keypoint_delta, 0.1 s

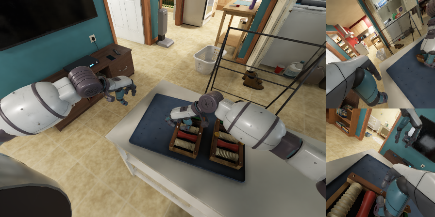R 77 645 420, -3 100 -2, -94 -2 35, 15, tips 25 33 134, 26 82 135, 9 54 84. L -173 510 509, 9 98 16, -51 18 -84, 26, tips 21 -26 154, 22 -90 155, 9 -54 93. Camera 1472, 0 76 65, 100 0 0

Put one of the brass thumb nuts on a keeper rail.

R500494500496500502504500498t500500500i500501500m500500507 L500500500t500500500i500500500m500500500
